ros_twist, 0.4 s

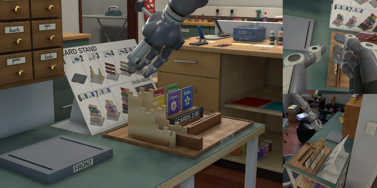R 572 -31 248, 56 -32 -76, -40 -91 9, 15, tips 0 -20 176, 30 18 178, 0 18 178, -30 18 178. Base. Camera 346 1193 448, 17 -96 -22, -98 -17 0

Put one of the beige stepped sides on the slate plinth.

twist: {linear: {x: 0.000, y: 0.002, z: 0.000}, angular: {x: 0.00, y: 0.00, z: 0.00}}
gripper: {position: 0.015}
thumb: {thumb_x: 0.000, thumb_y: 0.000, thumb_z: 0.000}
index: {index_x: 0.000, index_y: 0.000, index_z: 0.000}
middle: {middle_x: 0.000, middle_y: 0.000, middle_z: 0.000}
ring: {ring_x: 0.000, ring_y: 0.000, ring_z: 0.000}
cmd_vel: {linear: {x: 0.000, y: 0.000}, angular: {z: -0.337}}
